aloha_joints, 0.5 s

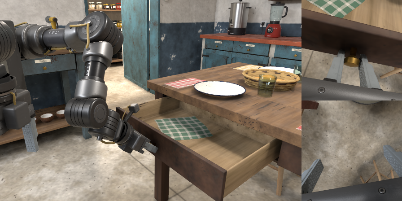R joints 139 29 -124 139 -54 22 -165, 368 -212 842, 0 0 -100, 0 100 0, 110. L joints 101 -16 -137 94 -85 -15 67, 568 143 673, 54 54 -64, 71 -70 0, 26. Torso joints 503. Camera 656 -510 1084, -12 93 -35, 99 13 0
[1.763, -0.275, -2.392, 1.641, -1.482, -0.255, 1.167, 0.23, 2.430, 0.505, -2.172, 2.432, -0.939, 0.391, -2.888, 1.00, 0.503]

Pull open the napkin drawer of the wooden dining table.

[1.857, -0.308, -2.371, 1.721, -1.443, -0.170, 1.201, 0.63, 2.429, 0.504, -2.172, 2.433, -0.938, 0.389, -2.887, 1.00, 0.504]
